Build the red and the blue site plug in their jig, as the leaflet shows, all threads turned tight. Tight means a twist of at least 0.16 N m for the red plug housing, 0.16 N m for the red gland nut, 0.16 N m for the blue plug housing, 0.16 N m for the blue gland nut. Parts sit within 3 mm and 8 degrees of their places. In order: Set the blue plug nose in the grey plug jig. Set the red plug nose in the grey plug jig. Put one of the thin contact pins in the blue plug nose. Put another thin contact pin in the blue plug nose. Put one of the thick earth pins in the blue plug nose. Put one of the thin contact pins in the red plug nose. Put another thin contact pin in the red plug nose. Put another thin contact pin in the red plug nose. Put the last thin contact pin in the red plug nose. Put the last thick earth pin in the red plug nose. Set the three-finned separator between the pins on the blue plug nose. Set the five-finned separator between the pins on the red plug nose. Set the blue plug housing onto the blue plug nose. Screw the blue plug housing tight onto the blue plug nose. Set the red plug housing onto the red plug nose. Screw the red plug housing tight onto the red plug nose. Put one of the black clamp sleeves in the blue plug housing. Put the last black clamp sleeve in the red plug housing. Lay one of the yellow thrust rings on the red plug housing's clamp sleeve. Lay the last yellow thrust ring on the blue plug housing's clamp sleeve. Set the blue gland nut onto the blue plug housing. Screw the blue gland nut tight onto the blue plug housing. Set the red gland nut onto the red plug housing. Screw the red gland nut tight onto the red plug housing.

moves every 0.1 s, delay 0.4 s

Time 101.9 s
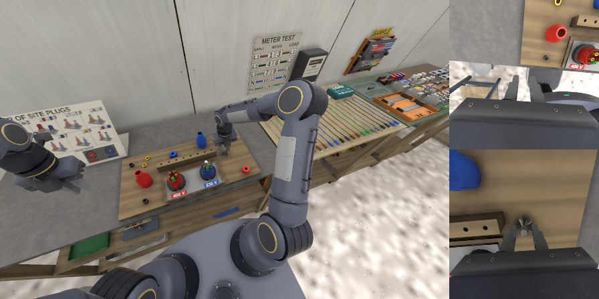C551 R500652372500600500594500534023e545548327 L392605298500600501594500534021e417530225

hold
R500487499501501500500
R498473497501502500500
R494462493500504500500
R489460489500505500500
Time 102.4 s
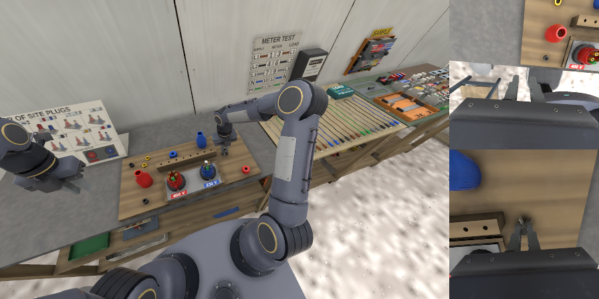C551 R500652372500600500594500534012e545548327 L392605298500600501594500534021e417530225

R481460484500506500500
R475463479500506500500
R468468473500506500500
R464474469500506500500
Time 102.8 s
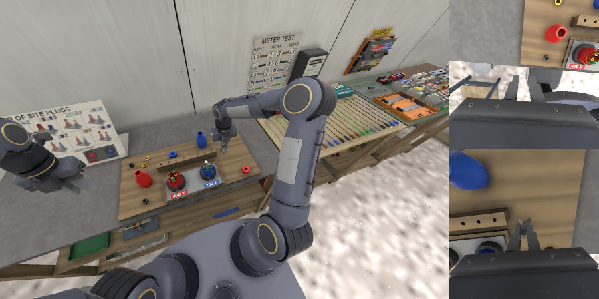C551 R498639370500600500596500529012e546542321 L392605298500600501594500534021e417530225

R460480466499507500500
R459485465499507500500
R457489465500507500500
R457492464500507500500
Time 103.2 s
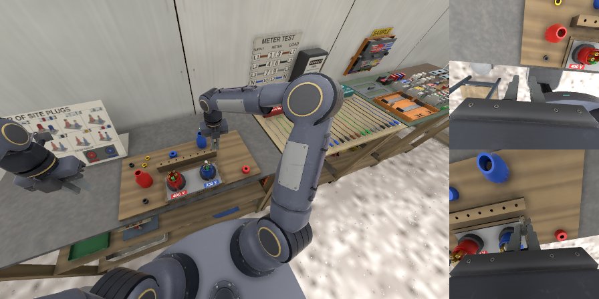C551 R485626360500600501598500520012e542538314 L392605298500600500594500534021e417529225

R457497463500507501500
R458500464500506501500
R460503466500506501500e472505499
R462505468500506500500
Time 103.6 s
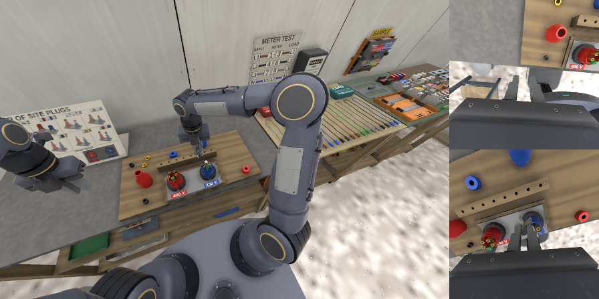C551 R465621344501600500600499509012e533536312 L392605298500600500594500534021e417529225

R472508475500505500500
R482508484500503501500
R492505492500502501500
hold
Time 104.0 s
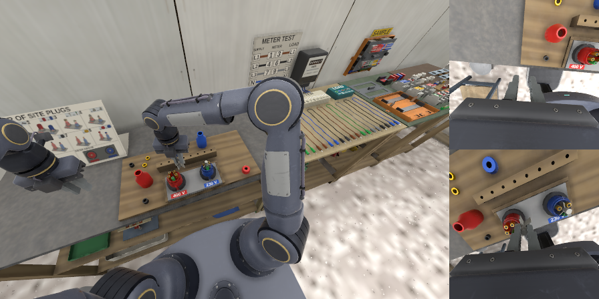C551 R450622332500600500600500501012e521538311 L392605298500600500594500534021e417529225

hold
hold
hold
hold
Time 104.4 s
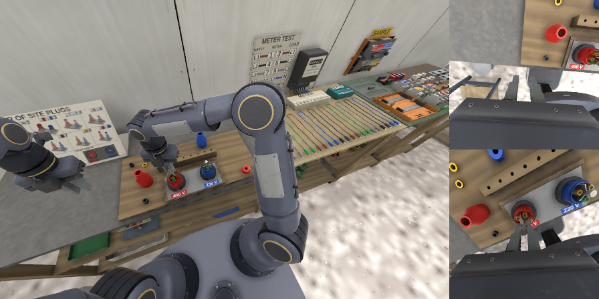C551 R445624327500600500600500498012e517539310 L392605298500600501594500534021e418530225

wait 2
R502503500500499500500
R501506500
R501508499500499500500
R501508499
R501509499
R501510499
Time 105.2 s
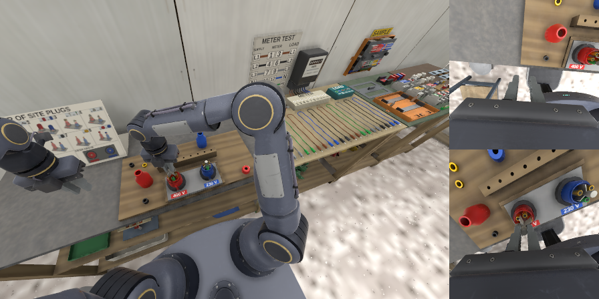C551 R445625328500600500600500499012e517539311 L392605298500600501594500534021e417530225

R501510499
R501509500
R502507500
R502506499
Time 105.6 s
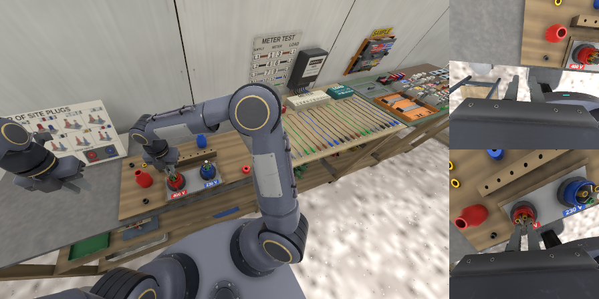C551 R445629327500600500600500499012e515540311 L392605298500600501594500534021e417530225

R501503499
hold
hold
R501500500500500500510
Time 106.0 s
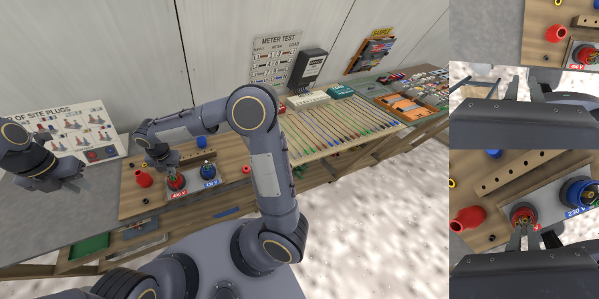C551 R445633327500600500600500499012e514541312 L392605298500600501594500534021e417530225

R501500500500500500509
hold
hold
hold
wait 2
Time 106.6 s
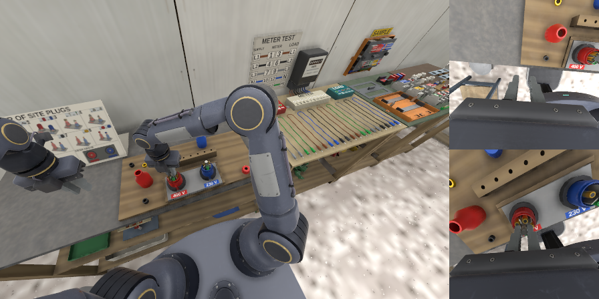C551 R445633328500600500600500499012e514541312 L392605298500600501594500534021e417529225

hold
R502489499
R502481500500499501540
R503478504500495501540
R505482511500489500540
R509486524500482500540
